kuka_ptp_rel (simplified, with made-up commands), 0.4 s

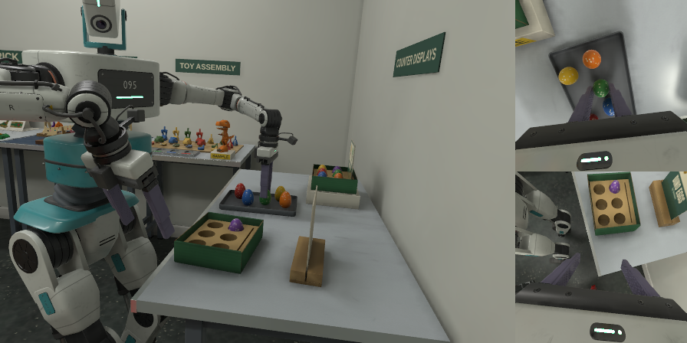R joints 86 75 -88 118 106 -71 -44, 398 -238 921, 5 42 -91, 99 -12 0, 100. L joints 77 70 -88 108 83 -82 47, 415 359 832, 0 0 -100, 15 -99 0, 38. Torso joints 339. Base. Camera 847 -767 1200, -37 90 -24, 92 39 5

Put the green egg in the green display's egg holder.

R: PTP_REL {A1 -0.12, A2 -0.04, A3 -0.08, A4 -0.04, A5 -0.10, A6 0.14, A7 -0.04}
L: PTP_REL {A1 6.88, A2 -5.11, A3 2.54, A4 2.80, A5 4.71, A6 -8.24, A7 7.43}
L: GRIP(34.0)
SET_torso({t1 1.1})
